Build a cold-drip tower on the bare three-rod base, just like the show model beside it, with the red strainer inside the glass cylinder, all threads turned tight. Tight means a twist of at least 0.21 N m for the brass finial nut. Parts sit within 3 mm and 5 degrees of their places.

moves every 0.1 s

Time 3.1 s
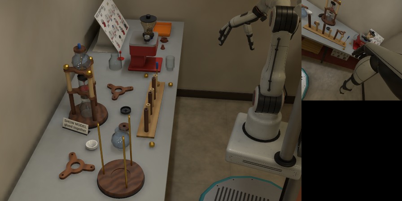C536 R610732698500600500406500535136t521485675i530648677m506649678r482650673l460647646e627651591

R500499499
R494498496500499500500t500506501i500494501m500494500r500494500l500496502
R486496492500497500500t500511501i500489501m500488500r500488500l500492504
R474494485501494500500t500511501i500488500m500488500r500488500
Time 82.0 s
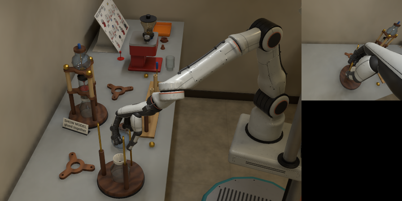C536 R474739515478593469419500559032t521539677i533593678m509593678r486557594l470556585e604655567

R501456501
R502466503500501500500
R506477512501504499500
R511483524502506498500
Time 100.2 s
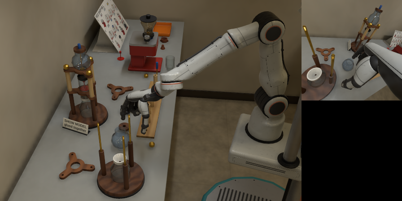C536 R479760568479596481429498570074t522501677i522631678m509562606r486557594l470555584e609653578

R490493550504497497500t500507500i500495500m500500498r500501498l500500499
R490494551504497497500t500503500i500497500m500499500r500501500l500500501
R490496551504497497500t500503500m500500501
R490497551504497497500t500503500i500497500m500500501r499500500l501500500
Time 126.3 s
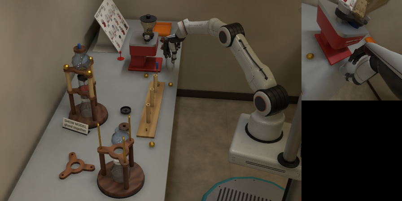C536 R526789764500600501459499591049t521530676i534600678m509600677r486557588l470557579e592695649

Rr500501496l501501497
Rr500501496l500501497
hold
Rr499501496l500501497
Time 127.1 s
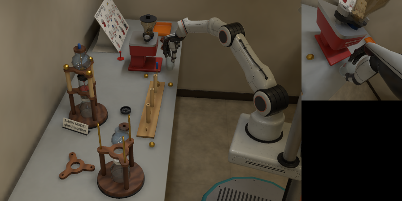C536 R525787764500600501459499591049t521530676i534600678m509600677r486560580l469559572e592695649

R501471489500499500500
R501468478
R500467467500498499500
R499470458500498498500
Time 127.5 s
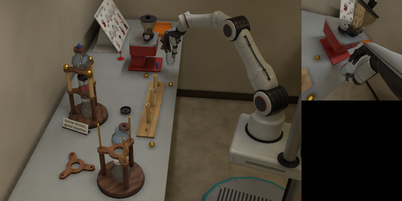C536 R526774753500600501458499591049t521530676i534600678m509600677r486560580l469559572e595683641

R498474452500498498500
R497477449500498499500
R496479448499497499500
R495481449499497498500
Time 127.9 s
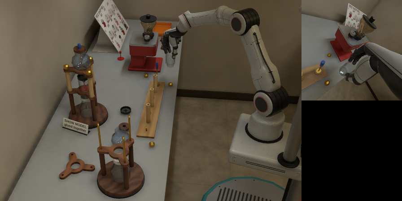C536 R524764732501600503455497589049t521530676i534600678m509600677r486560580l469559572e599668625

R493483448498497498500
R492484448498497498500
R492484448499496499500
R491484448499496499500t502515497r499501499
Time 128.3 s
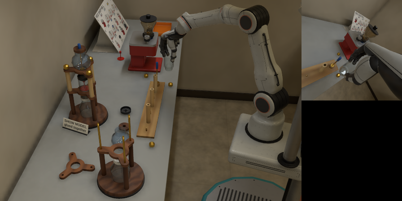C536 R521758710502600504450498587049t521530676i534600678m509600677r486560580l469559572e604659611

R489485448498496499500
R487486448498495499500
R487486449499495499500
R486486449499494499500
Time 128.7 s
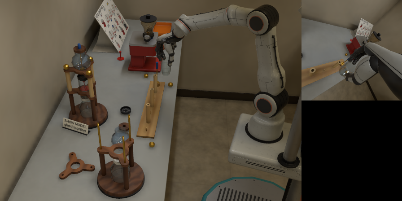C536 R516752689502600504445498583049t522530676i534600678m509600677r485561579l469559572e610654599

R485486449498494499500
R483486450498493500500
R482487450498493500500
R481487452499493500500
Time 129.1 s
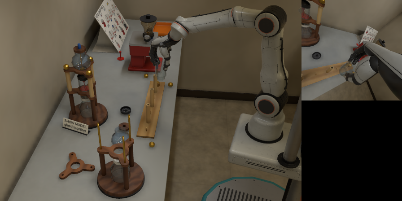C536 R509746667502600504437498578049t522530676i534600678m509600677r485561579l469559572e615652590

R480487452499492500500
R479486452498491500500
R478486453498490500500
R477487454498490500500
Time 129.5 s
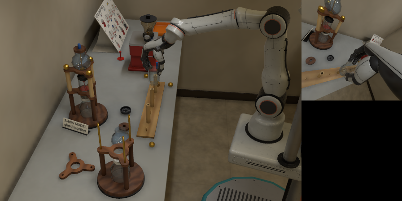C536 R500741647502600504427499568049t522530676i534600678m509600677r485561579l469559572e618651586

R475487454498490501500
R475487454498489501500
R474486454498488501500
R474486455498487501500
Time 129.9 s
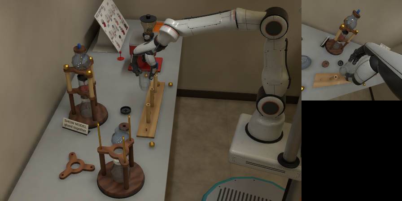C536 R489735627501600503417499556049t522530676i534600678m509600677r485561579l469559572e617651585

R474487456498487501500
R473487456498487501500
R473488455497486501500
R473488455497485501500
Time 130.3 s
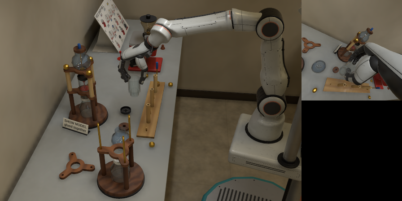C536 R478730608500600501407500538049t522530676i534600678m509600677r485561579l469559572e612652584

R474489455498484501500
R475489454498484501500
R478490453497483501500
R479490452497483501500
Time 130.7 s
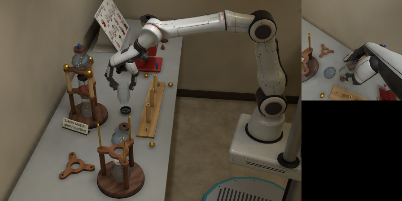C536 R468726590500600500402500517049t522530676i534600678m509600677r485561579l469559572e604654583

R482491450498483501500
R485493449498483501500
R490495449498483501500
R493496448498483501500
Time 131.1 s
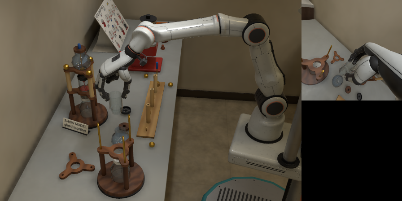C536 R462723565500600499401500489049t522530676i534600678m509600677r485561579l469559572e597656580

R498498447499484501500
R502500446499486501500
R507501448499487500500
R510502451499488500500
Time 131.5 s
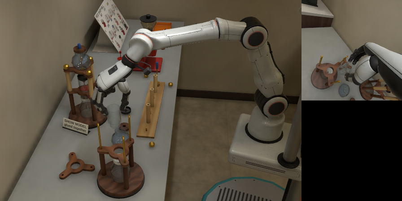C536 R463724543500600500405500468049t522530676i534600678m509600677r485561579l469559572e594657576

R510504460499490501500
R509507471500492501500
R506515485
R503524495
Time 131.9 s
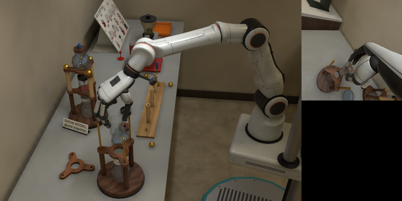C536 R466729532500600500408500460049t522530676i534600678m509600677r485561579l469559572e595657573

R501530501
R501530501
R502526501499500500500
R502519500
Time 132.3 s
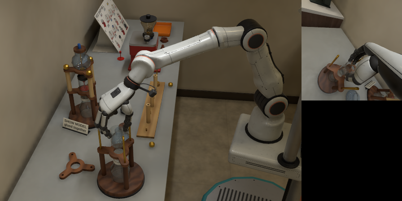C536 R466742532500600499408500460049t522530676i534600678m509600677r485561579l469559572e593658573

R502509501
R502502500
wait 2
R501498501
hold
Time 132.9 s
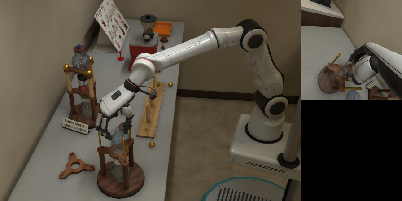C536 R466743532500600499408500460049t522530676i534600678m509600677r485561579l469559572e593658573

R501498502
R502499503
hold
hold
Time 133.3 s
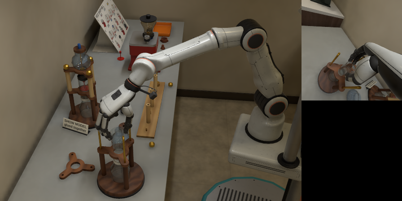C536 R466743533500600499408500460049t522530676i534600678m509600677r485561579l469559572e593658573

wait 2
R502501499500500501500
R503503499500500502500
R503504500
R502503501
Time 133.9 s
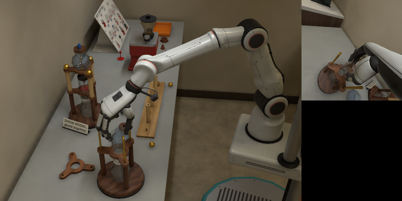C536 R466745532498600499409498460049t522530676i534600678m509600677r485561579l469559572e594658573

R501504500
R501504500
R501504501
R501504501
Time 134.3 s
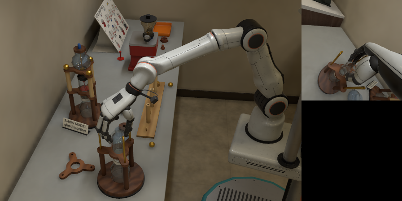C536 R466747532498600499408498460049t522530676i534600678m509600677r485561579l469559572e593658573

R502505501
R502505500
R501504501
R501504501
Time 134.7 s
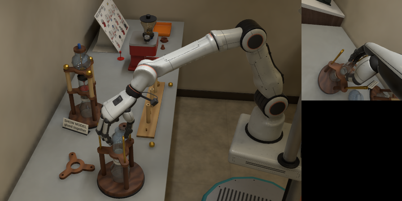C536 R466750532498600499408498460049t522530676i534600678m509600677r485561579l469559572e592659573

R501504501
hold
R502498501
hold
R501499500
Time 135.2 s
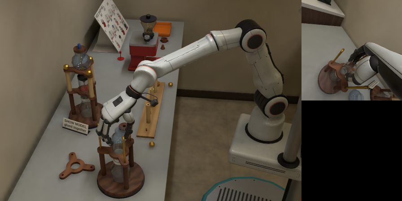C536 R466751532498600499408498460049t522530676i534600678m509600677r485561579l469559572e592659573

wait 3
Rt501511499i499494499m500495499
R501498501t500503500i500498500m500499500
Rt500499500i500501500m500501500
Rt500499500i500501500m500501500
Rt500499500i500502500m500502500
Rt500498500i500502500m500503500
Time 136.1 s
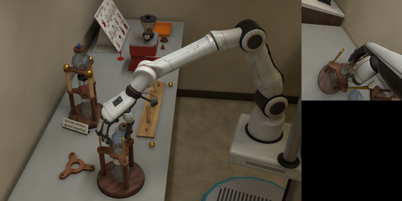C536 R466751532498600499408498460053t522528677i534602678m509603678r485561579l469559572e592659573

Rt500494500i500508500m500507500r500499502l500499502
Rt500494500m500507500r500499505l500498505
Rt500497500r500499505
R502498500r500498509l501498507
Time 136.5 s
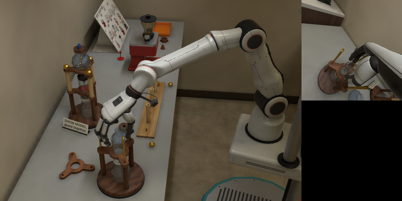C536 R466751532498600499408498460066t521523677i534610678m509610678r486559585l469557577e592659573

R502497500l501500505
R501489501r500501505l500501504
R501478501r500500503l501500502
R501464501l501500502
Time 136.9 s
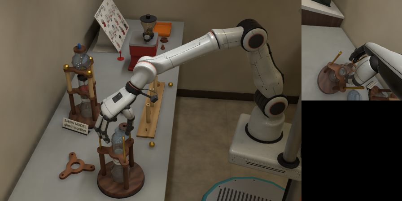C536 R466744532498600499408498460066t521523677i534610678m509610678r486558592l469557582e593658573

R502456500r500499502l501499501
R501456501l500499501
R502462503l500499501
R504469515l501499501
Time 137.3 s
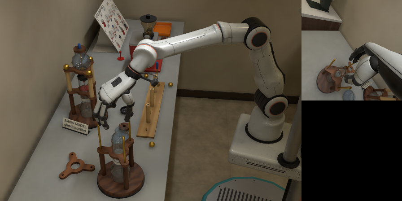C536 R466727533498600499408498460066t521523677i534610678m509610678r486557594l469556584e596657574

R507475529501500500500
R509486542
R511495548500499499500
R511504551499499499500
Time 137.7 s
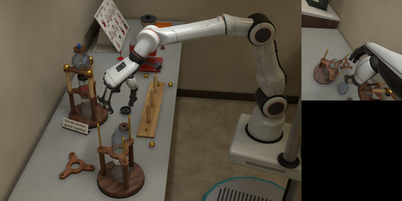C536 R469722549498600500409498459066t521523677i534610678m509610678r486557594l470555584e601655578

R510508550
R509511549
R509510545
R507506535
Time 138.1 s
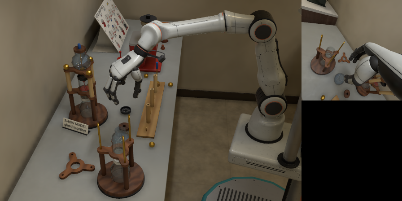C536 R473727571498600499409498459066t521523677i534610678m509610678r486557594l470555584e604654583

R505503524
R503501512
R502500504501501500500
hold
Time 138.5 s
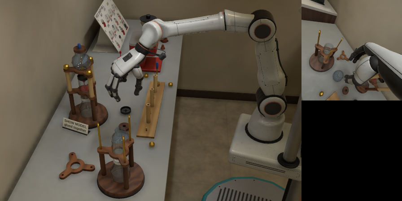C536 R473728576498600499409498460066t521523677i534610678m509610678r486557594l470555584e605654584

hold
hold
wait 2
R502499499
hold
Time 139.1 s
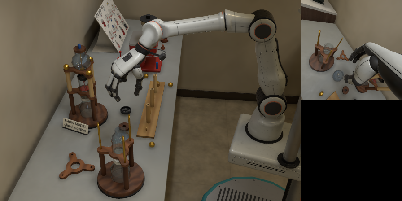C536 R473728576498600500409498460066t521523677i534610678m509610678r486557594l470555584e605654584

hold
R501499501
hold
B501499500
B502495500
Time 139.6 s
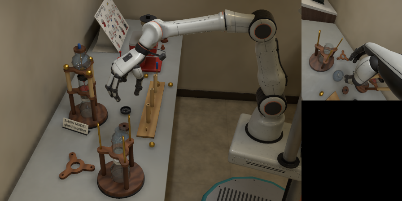C536 R473728576498600500409498460066t521523677i534610678m509610678r486557594l470555584e605654584

B505489500
B507482500
B510476499
B512471499
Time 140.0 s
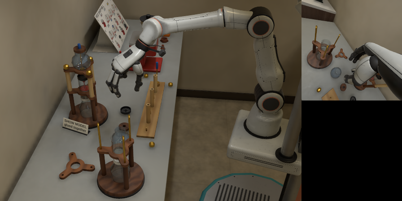C536 R473727586498600500408498460066t521523677i534610678m509610678r486557594l470555584e605654592

B515466499
B517461500
B519456499
B520452499
